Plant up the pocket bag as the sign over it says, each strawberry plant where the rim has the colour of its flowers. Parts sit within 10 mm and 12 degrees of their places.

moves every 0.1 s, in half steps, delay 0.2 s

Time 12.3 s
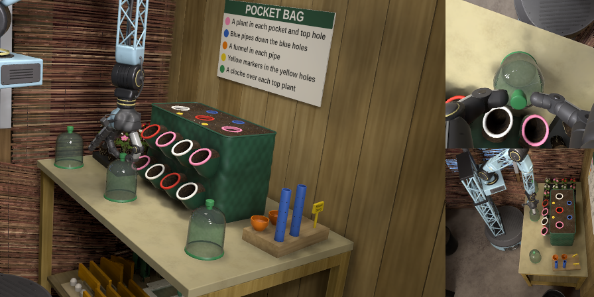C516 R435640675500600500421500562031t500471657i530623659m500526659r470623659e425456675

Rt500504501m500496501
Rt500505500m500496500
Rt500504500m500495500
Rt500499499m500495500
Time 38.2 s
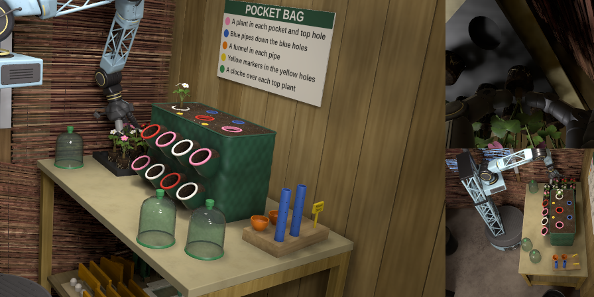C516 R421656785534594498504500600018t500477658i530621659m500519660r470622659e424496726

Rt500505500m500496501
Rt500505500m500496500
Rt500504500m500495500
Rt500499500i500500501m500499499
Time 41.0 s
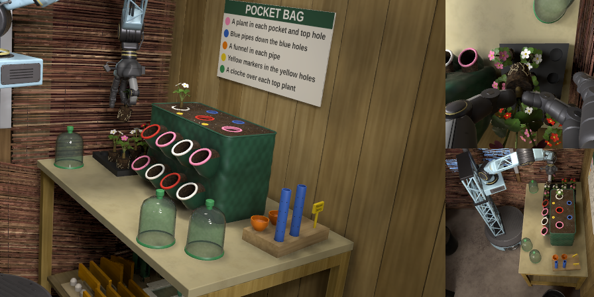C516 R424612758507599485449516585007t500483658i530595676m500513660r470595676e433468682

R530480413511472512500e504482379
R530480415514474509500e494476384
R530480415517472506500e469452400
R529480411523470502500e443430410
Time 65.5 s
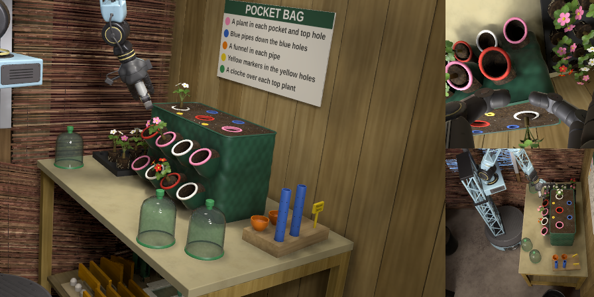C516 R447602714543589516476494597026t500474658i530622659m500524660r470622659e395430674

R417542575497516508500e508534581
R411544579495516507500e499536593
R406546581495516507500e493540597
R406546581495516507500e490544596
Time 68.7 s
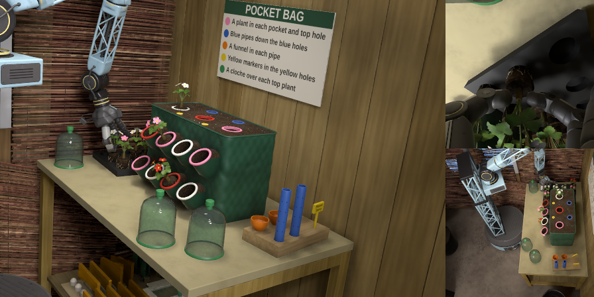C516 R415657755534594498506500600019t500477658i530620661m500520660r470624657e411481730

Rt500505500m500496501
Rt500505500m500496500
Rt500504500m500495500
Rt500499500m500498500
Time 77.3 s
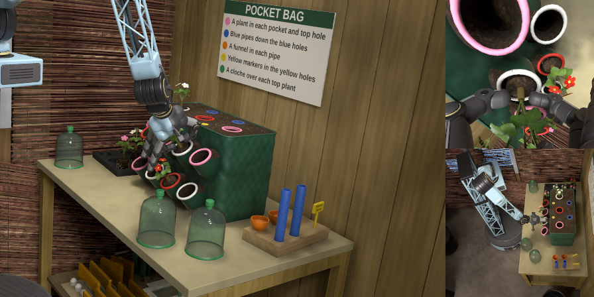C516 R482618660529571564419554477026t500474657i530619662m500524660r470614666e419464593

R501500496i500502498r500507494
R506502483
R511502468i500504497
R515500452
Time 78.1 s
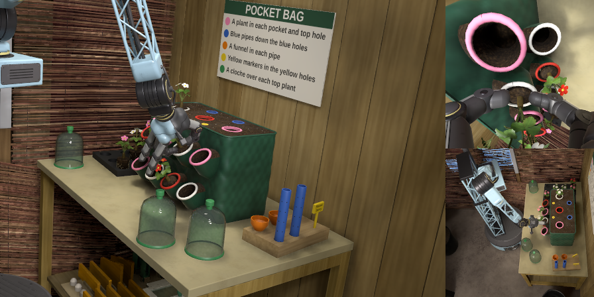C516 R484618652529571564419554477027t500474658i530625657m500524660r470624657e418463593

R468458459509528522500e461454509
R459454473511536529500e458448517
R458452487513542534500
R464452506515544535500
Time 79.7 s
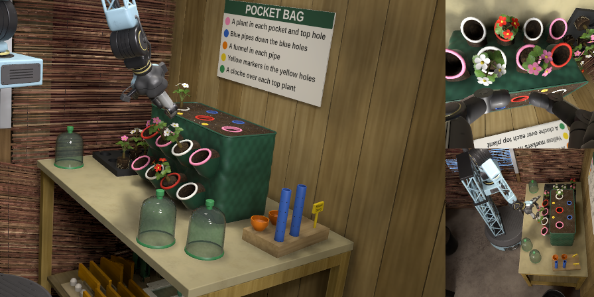C516 R467592661536575555436477573027t500474658i530625657m500524660r470624657e397433620

R489484566516546527500
R489484566517546525500e486486529
R489486566517546525500e486488529
R488488566517546525500e489490537
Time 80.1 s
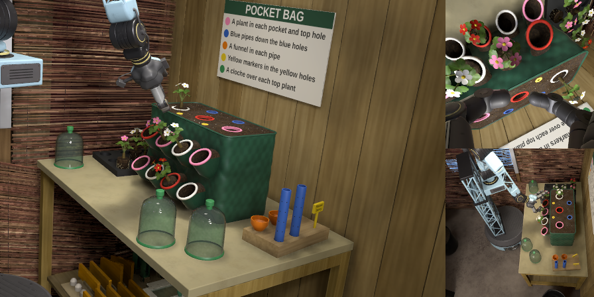C516 R465588676539577551474456586027t500474658i530625657m500524660r470624657e394429628

R489488566517546523500
R491490569517546523500
R489494566517548523500
R489494568518548521500
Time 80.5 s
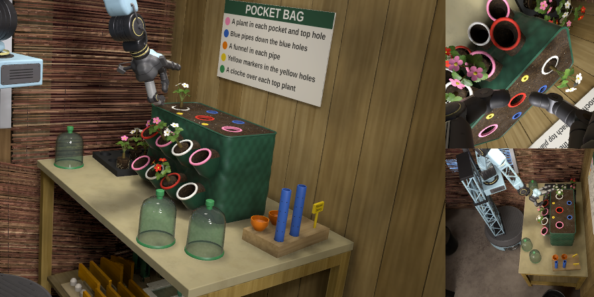C516 R463586690542578547511445583027t500474658i530625657m500524660r470624657e391426635

R487494567519548519500
R485494567519548519500
R484496564519550517500
R480496563519548517500
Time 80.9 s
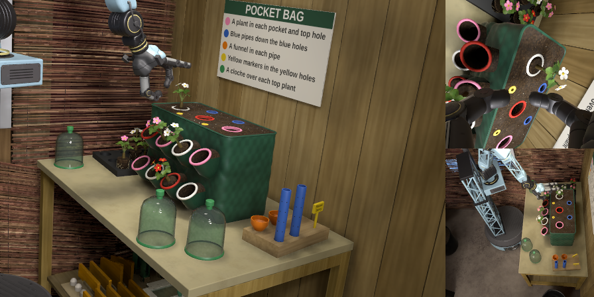C516 R462585702544579543542440568027t500474658i530625657m500524660r470624657e390425647

R477498560518546515500
R474498555518546515500
R472500556519546513500
R467502556521548514500
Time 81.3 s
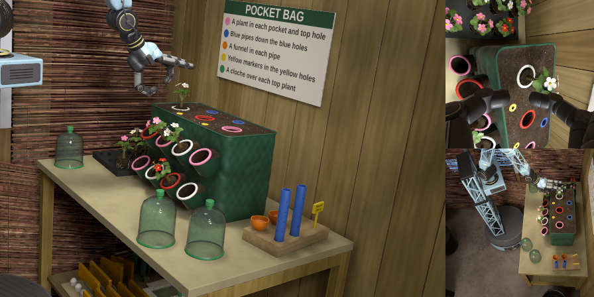C516 R458584716548579537572440536027t500474658i530625657m500524660r470624657e387424660

R464506555521550512500
R460510554521552512500
R459512551522550510500
R456520546525550509500
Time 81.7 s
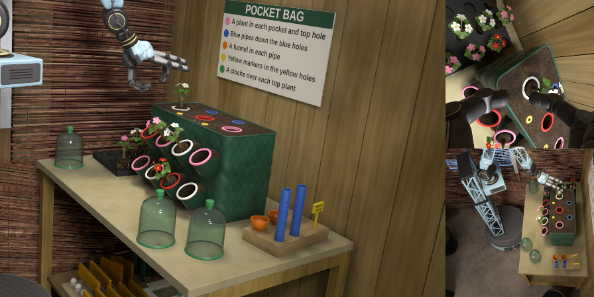C516 R451584727552579532583445500027t500474658i530625657m500524660r470624657e383424672

R454532539525550509500
R455548533525548507500
R458558530523546506500
R459570520524544504500e562558564
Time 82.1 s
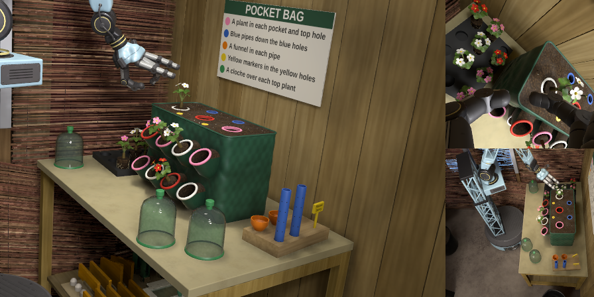C516 R443588737557578525580454461027t500474658i530625657m500524660r470624657e382426684

R459574513524542504500e568568566
R458578506525542502500e570578567
R455578501525542502500
R453580494525540502500
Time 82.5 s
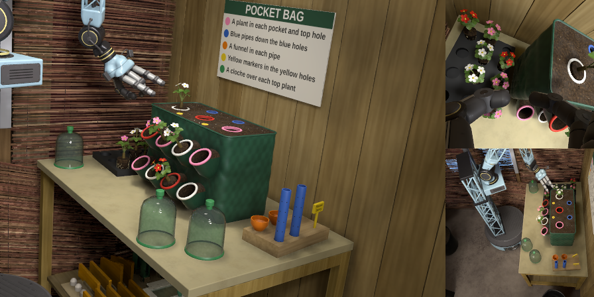C516 R435600741561576519566464434027t500474658i530625657m500524660r470624657e394438697

R453580490525540500500
R450578485525538500500
R447578481524538498500
R452570479522534497500
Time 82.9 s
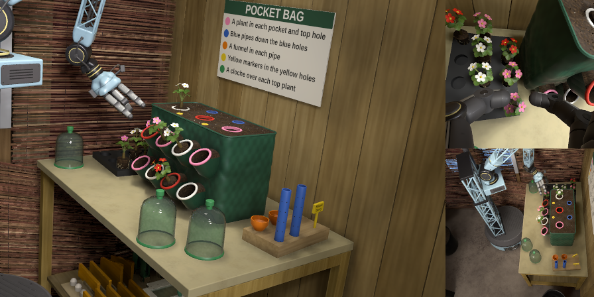C516 R425618740566574513540480410027t500474658i530625657m500524660r470624657e406456711

R460560482520530498500
R473544486515522499500
R482532490511514500500
R491518495506506500500
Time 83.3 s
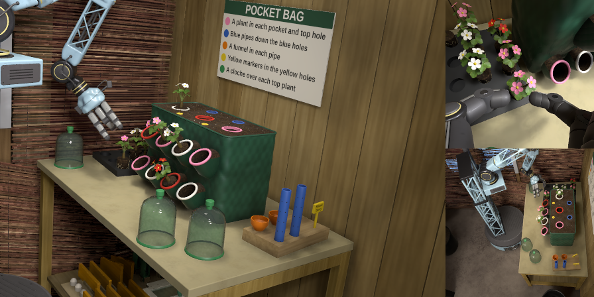C516 R416632737569572508516495401027t500474658i530625657m500524660r470624657e414476724

R496506499
hold
hold
R500516500
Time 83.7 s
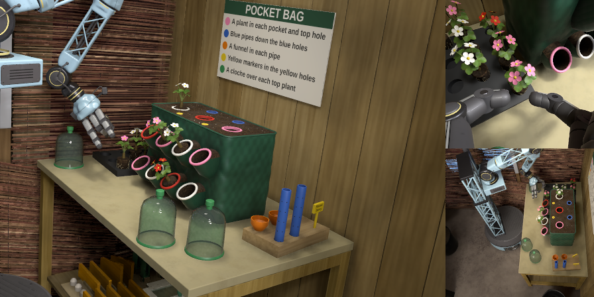C516 R413636736570571507510501400027t500474658i530625657m500524660r470624657e415483727

R501538498
R503564499498502499500e519574524
R508578501
R525574502
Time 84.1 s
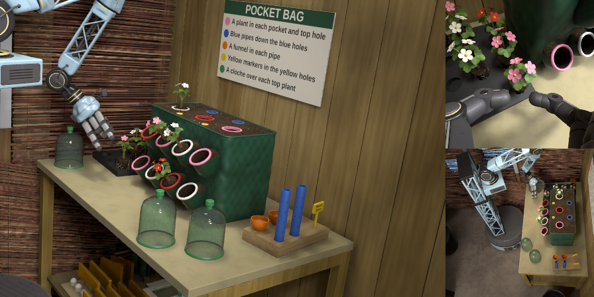C516 R413640735570571507510500400027t500474658i530625657m500524660r470624657e416487728

R541556504t500502500m500499500
R551532505t500501500i500499501
R549516505t500503499i500495505m500496498r500497502
R541506504t500502500i500499500m500498500r500500499
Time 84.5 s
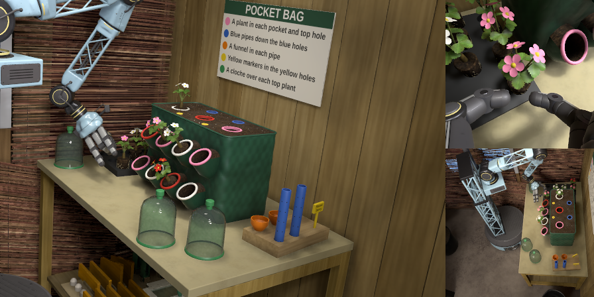C516 R418654736570571506509500400026t500474658i530625657m500524660r470624657e421501731

R531502502t500499500i500501499m500500501r500501499
R516500502t500501500i500500499m500498500r500500501
Rt500500501i500502499m500499501r500501499
Rm500500501
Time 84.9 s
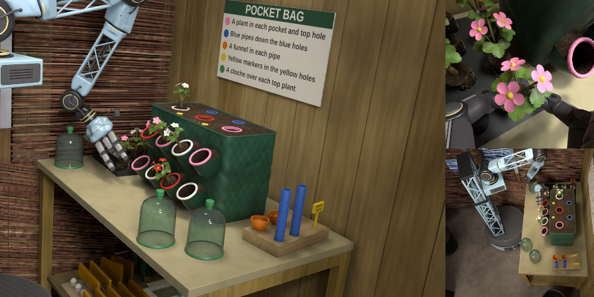C516 R427656737570571506509500400022t500476657i530623658m500522659r470624658e424501728

R500498500t500502499i500499501m500498499r500500499
Rt500501500i500500499m500499500r500504496
Rt500505500i500501499m500495500
hold
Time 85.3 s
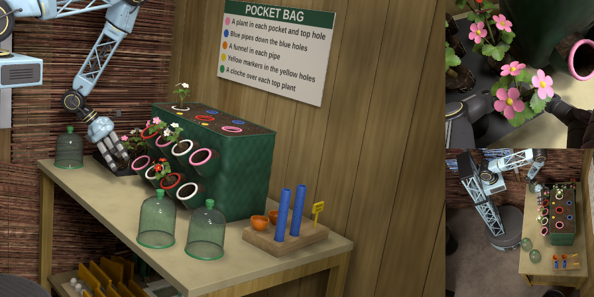C516 R427656737570571506509500400021t500476658i530624657m500521660r470620661e424501727

Rt500504500m500495500r500505495
Rt500504500m500495500
Rm500495500
Rt500501500m500498500
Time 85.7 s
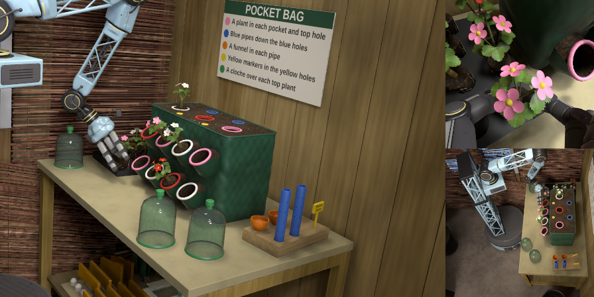C516 R427656737570571506509500400012t500480658i530625656m500516660r470620661e424501727

Rt500500499i500498502m500498498r500505496
Rt500502498i500493506m500495497r500501499
Ri500493506m500495497r500496503
Rt500504498i500492506m500494497r500492506
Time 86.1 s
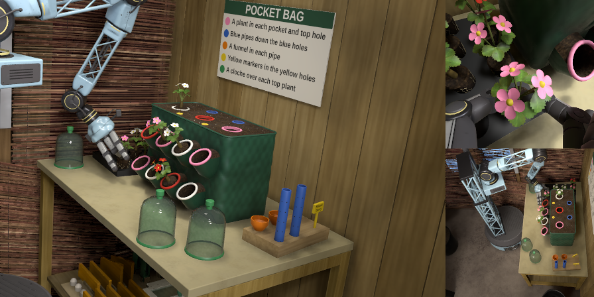C516 R427656737570571506509500400009t500481658i530625657m500514660r470620661e424501727

R500500500i500492506r500493505
Ri500492506r500497502
Ri500492505r500499500
R500498500i500492505
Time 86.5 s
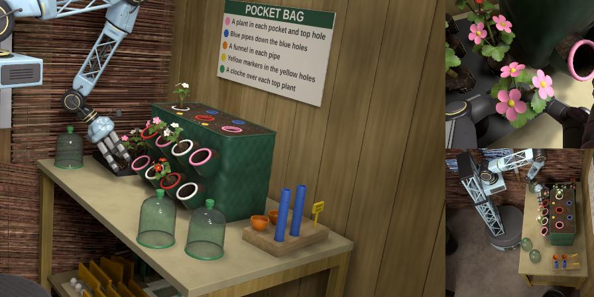C516 R427656737570571506509500400007t500482657i530615664m500513660r470609670e424501727

R500484500t500503499i500492505
R501464498i500492505
R503440492500504500500i500492505
R507420486500508500500
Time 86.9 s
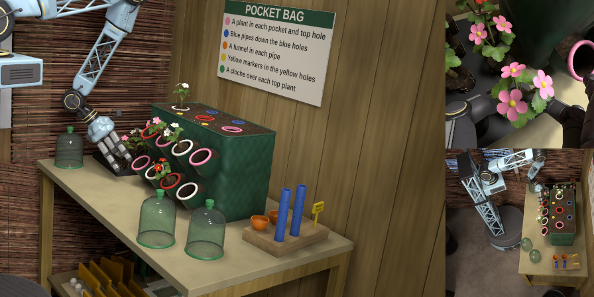C516 R427655737570571506509500400007t500482657i530606671m500513660r470603674e424500727

R514402473500514500500
R520392462500518500500
R528390457500520500500i500501499r500506496
R532394456500520500500e470384424
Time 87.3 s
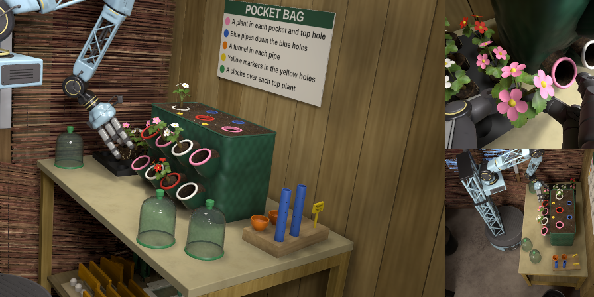C516 R428640734570571503504500400007t500482657i530598676m500513660r470602674e421483721

R537398454500520500500e465390418
R545400450498520499500i500498501e456394415
R550400448498518499500e446398413
R556400443500518500500
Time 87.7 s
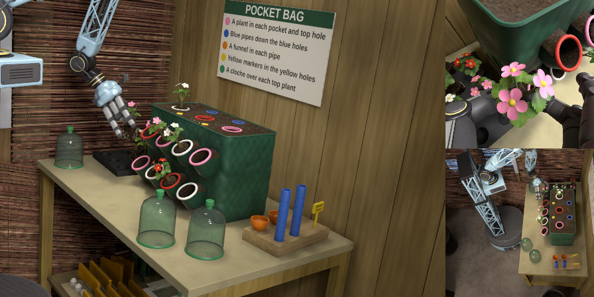C516 R435618724570571494490500400007t500482657i530599675m500513660r470603673e415460705

R565406436500516500500
R573414430500514500500
R581424427498514499500
R589432423498514499500
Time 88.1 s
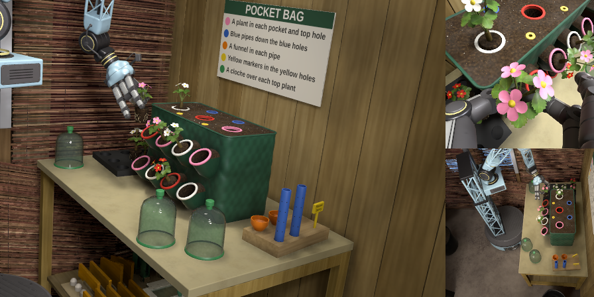C516 R446598712569571485478500402007t500482657i530597676m500513660r470603673e403439687

R595444423500512500500
R603456424500512500500e491482442
R610466428501512498500
R616478435501510498500
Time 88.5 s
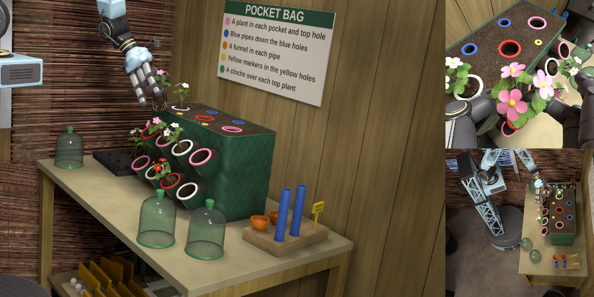C516 R463585697567571479470500405007t500482657i530596676m500513660r470603673e393429672

R619488438498510499500
R621494441498510499500
R624498444500512500500
R624500444501512498500e557534478
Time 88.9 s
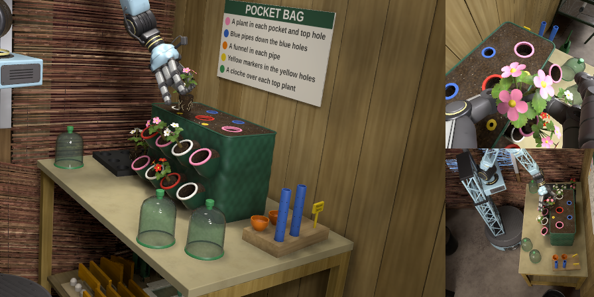C516 R486579682565571473462500407007t500482657i530596676m500513660r470603673e397430665

R613502449501510498500
R599506454501508498500
R576506465499506497500
R550506479
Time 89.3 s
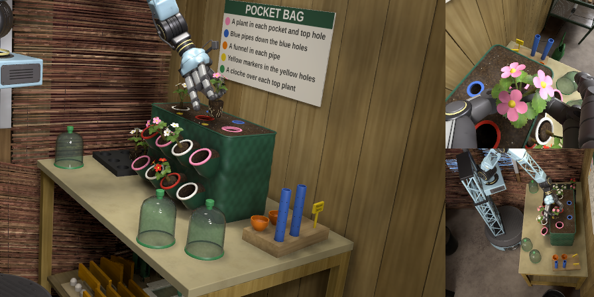C516 R511579670562571468455500411007t500482657i530596676m500513660r470603673e407436660

R529504489
R511504498500500500500
R502500501
hold
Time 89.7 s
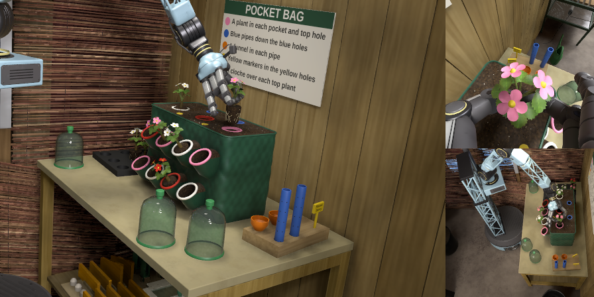C516 R522581665562571466452500412007t500482657i530596676m500513660r470603673e413441659

hold
hold
R499510502498500499500
R497518501496500501500
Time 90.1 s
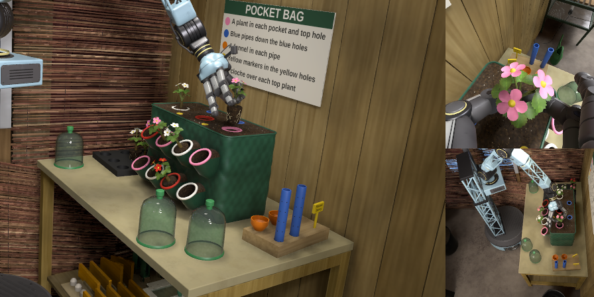C516 R523581664562571466452500412007t500482657i530596676m500513660r470603673e414441659

R497524501
R500526500497500501500
R500534500
R500542500
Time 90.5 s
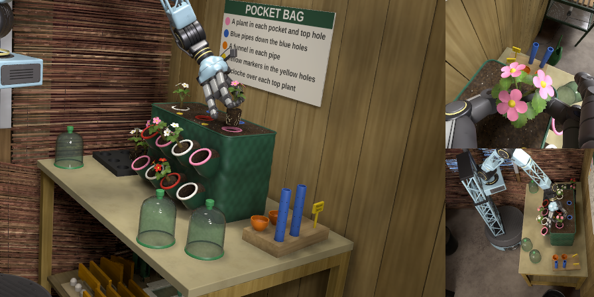C516 R523583665562570465452498412007t500482657i530596676m500513660r470603673e416443660

R500550500
R498552499t500502499m500495498r500504498
R500544500t500501500m500498499r500501499
R500532500t500499500m500501500r500499500
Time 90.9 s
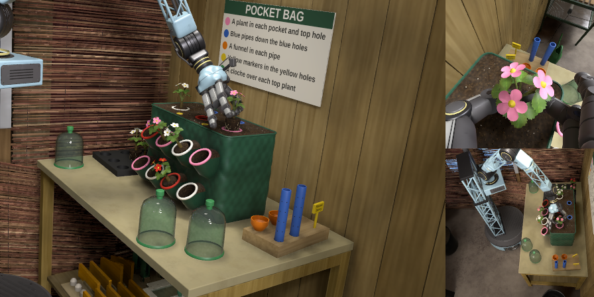C516 R523592665561570464452497412007t500482657i530596676m500513660r470603673e421448662

Re513510494
R498504499t500499500r500500501
Rt500499500m500501500r500501500
Rt500496500i500504498m500504500r500503498
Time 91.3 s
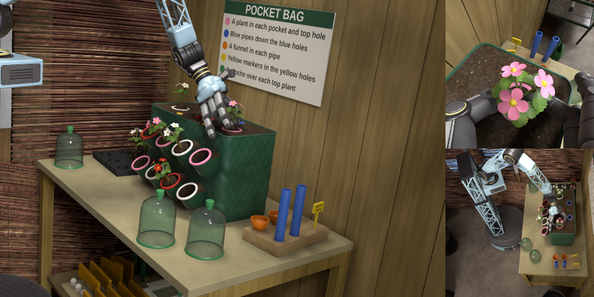C516 R523599665561570464452497412009t500482658i530596676m500514660r470603673e425452662

Rt500492500i500512494m500509500r500508495
Ri500516490m500509500r500508494
Rt500496500i500518488m500505500r500516489
Ri500514489m500502500r500511492
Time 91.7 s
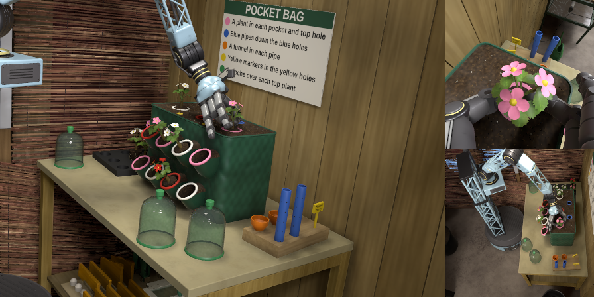C516 R523599665561570464452497412014t500479658i530599675m500517660r470604673e425452662

Ri500511491
Rr500505496
R492500506i500508493r500505495
R478498514i500505496r500505495
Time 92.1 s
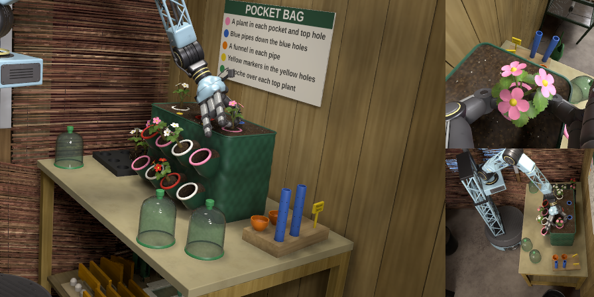C516 R523599665561570464452497412026t500474657i530618663m500523660r470617664e425452662

R462492523i500505496r500505496
R450486527i500501499r500503497
R443474529r500503497
R441460528501498503500i500501499r500505496
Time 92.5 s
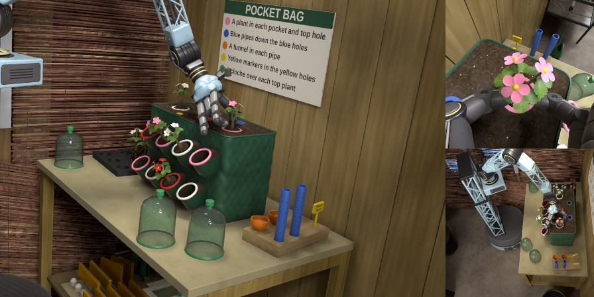C516 R520599666561570464452497412026t500474658i530624658m500523660r470618662e423451663

R429454532501494504500r500503497
R409460536502490507500r500504497
R390474546504486508500r500505496
R382490552504486508500r500508493e442460503
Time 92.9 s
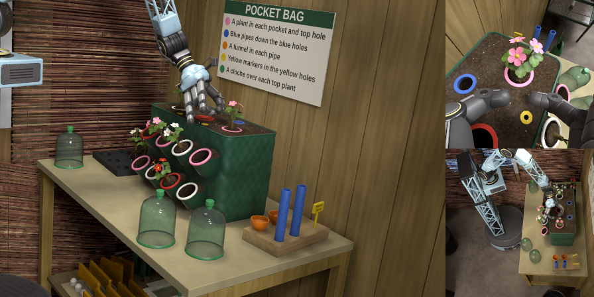C516 R508592672561571465453497412026t500474658i530623659m500523660r470619662e415442665

R381504554503488510500r500505496e455472507
R384514559503488510500e465480515
R388516567504488508500e472486526
R389520573502488507500e480494533
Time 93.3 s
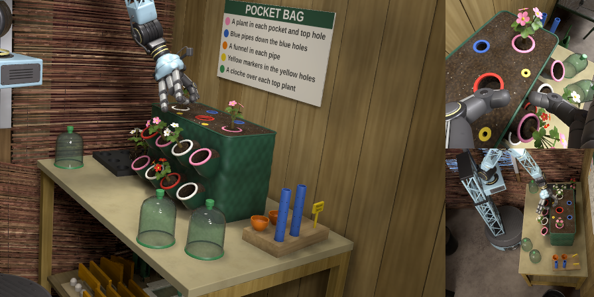C516 R483588684561575473463497407026t500474658i530623659m500523660r470625657e403434666

R396522580502490505500e486500540
R400526586502490505500e494508547
R407530590502490505500e502516554
R412534594502492505500e510524561
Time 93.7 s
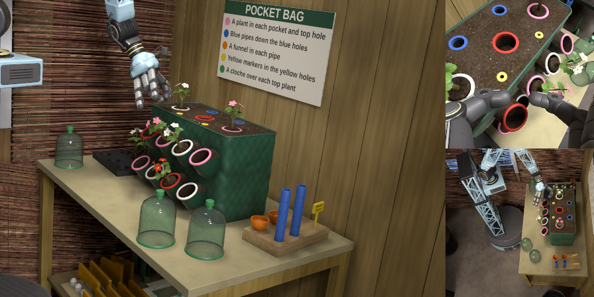C516 R461592699560578480471498404026t500474658i530623659m500523660r470625657e398432673

R421544597502492505500
R429554600502492505500
R439564601
R445568603501494503500
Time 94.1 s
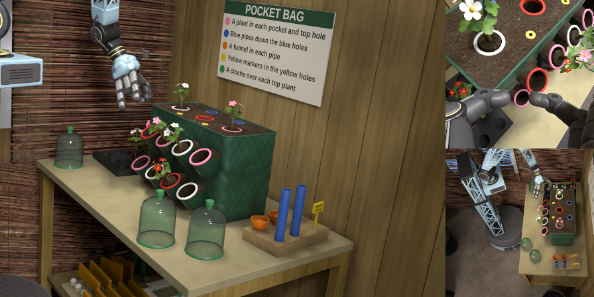C516 R443599718559579485476499403026t500474658i530623659m500523660r470625657e400437685

R449572603501494503500
R452574602503494503500
R454576600503494503500e521584584
R455576599503494503500e516586582
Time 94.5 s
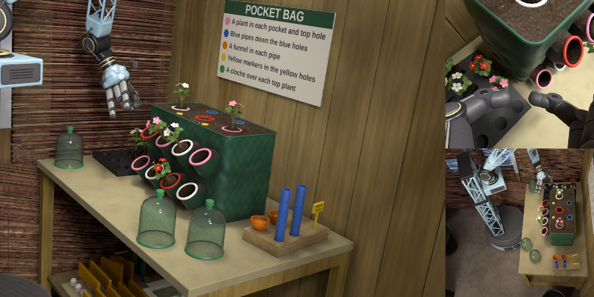C516 R432613739558581487481499402026t500474658i530623659m500523660r470625657e406450704

R459572592502494501500e507582577
R466564579502494501500
R476552562
R488536540
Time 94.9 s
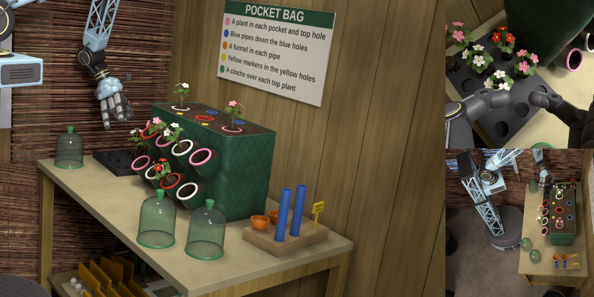C516 R423628759557582490484499401026t500474658i530623659m500523660r470625657e409468722

R495520521502498501500
R497508508
hold
hold
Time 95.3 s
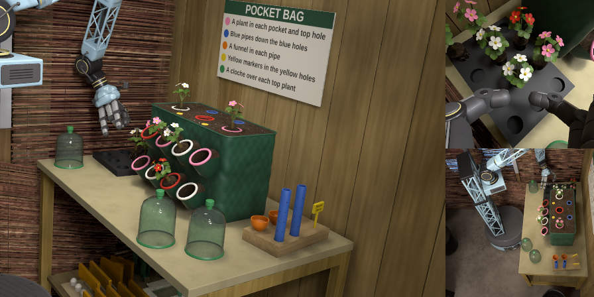C516 R420636769557582491485499401026t500474658i530623659m500523660r470625657e408477729

hold
R500516500
R500536500
R504564501
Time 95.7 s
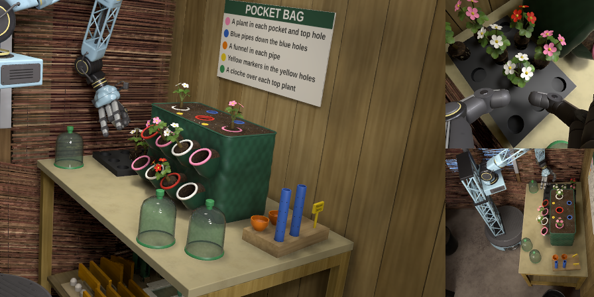C516 R420637769557582492486500401026t500474658i530623659m500523660r470625657e408477729

R510580501
R527576497
R542556494t500502500m500498500
R551532493t500501500i500501499m500498499r500499500
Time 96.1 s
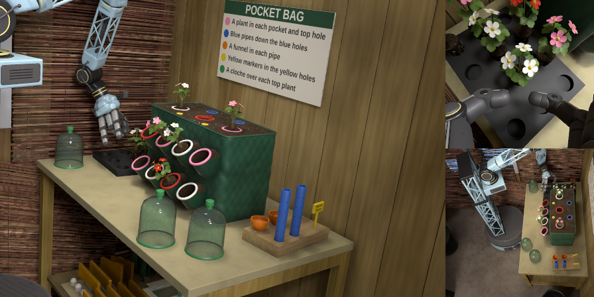C516 R420648769557582492486500401026t500474658i530623659m500523660r470625657e410487734

R549516492t500503499i500498501m500495498r500495504
R540506495t500502500i500502498m500497500r500501499
R531502496t500500501m500500501
R516500497t500502500i500504497m500498500r500499501
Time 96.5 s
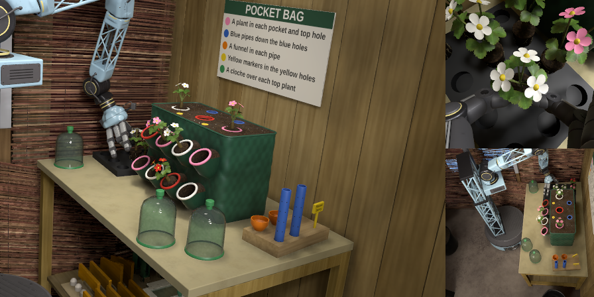C516 R430656768557582492486500401023t500475657i530621660m500521659r470622658e415494734

Rt500502500i500504496m500499500r500501499
Rt500501499i500503497m500498499r500501500
Rt500502499i500498501m500496499r500496504
Rt500503500i500501499m500498500r500500499
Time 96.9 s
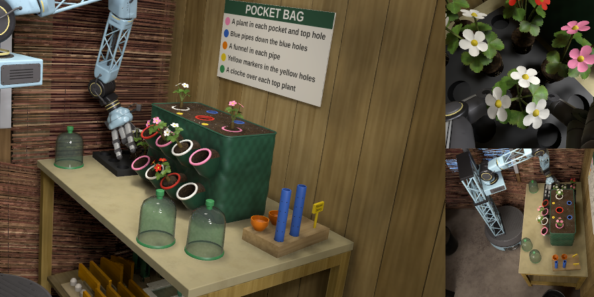C516 R434657767557582492486500401019t500477658i530622659m500519660r470623658e416494732

Rt500504501m500496501r500501499
Rt500504501m500496501
Rt500504500
Rt500504500m500495500
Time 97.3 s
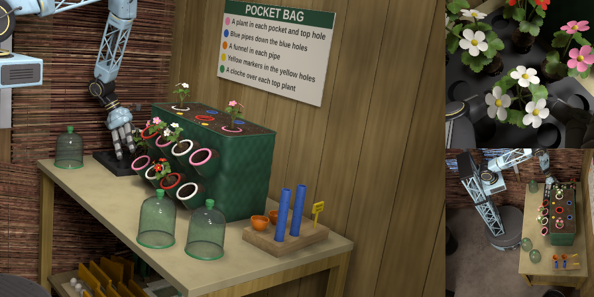C516 R434657767557582492486500401013t500479658i530623658m500516659r470621660e416494732

Rt500500499i500500501m500498499r500501499
R502500501t500502498i500494505m500495497r500498502
Ri500493506m500495496r500493506
Rt500504498i500489508m500494497r500491507
